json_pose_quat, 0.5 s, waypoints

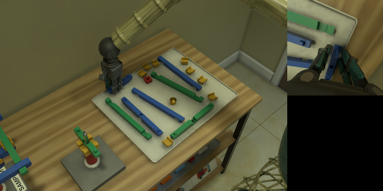R 875 -201 41, 1 0 -100, 91 -42 0, 34. Base. Camera 420 650 1147, 22 -59 -78, -94 -34 0
{"arm": {"position": [0.875, -0.201, 0.041], "rotation": [0.000, 0.844, 0.537, 0.003], "gripper": 0.034}, "base": [0.000, 0.000, 0.000]}

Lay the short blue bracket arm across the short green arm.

{"arm": {"rotation": [0.001, 0.843, 0.537, 0.004], "gripper": 0.010}}
